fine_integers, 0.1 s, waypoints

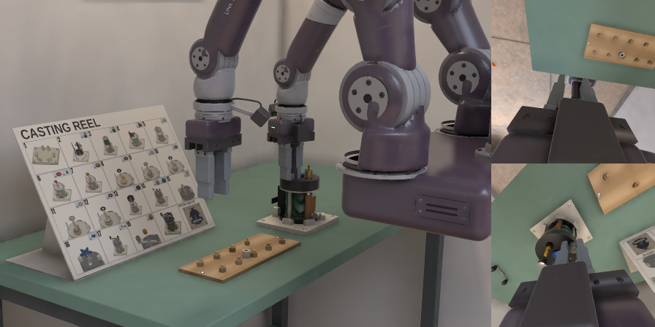R 465 -211 975, -1 0 -100, 36 93 0, 17. L 369 190 1033, 0 0 -100, -1 -100 0, 32. Base. Camera -401 1183 1348, 57 -80 -21, -81 -58 1
46519,-21138,97521,-5774,-30776,-9,1673,36906,18988,103334,-31385,102,53,3176,0,0,0

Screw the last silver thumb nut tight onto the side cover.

46519,-21138,97321,-13737,-28167,-1,1182,36935,18897,103334,-31381,141,-32,3176,-44,58,1
